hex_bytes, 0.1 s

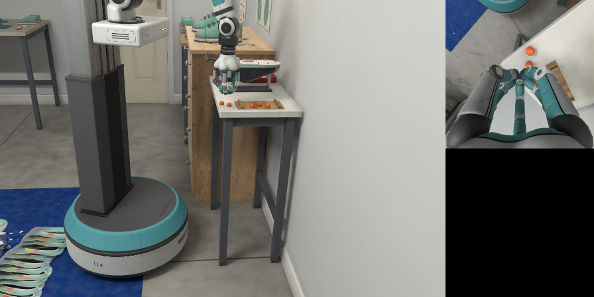R 32 483 1558, 0 100 0, 99 0 11, 14, tips 0 -15 146, 14 -5 146, 9 12 146, -8 12 145, -15 -5 146. Camera 1379, 1 43 90, 100 -3 0

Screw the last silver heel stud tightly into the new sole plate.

89685B7897FD7FD5A6FF5800800800800800800800800800800800800800800800
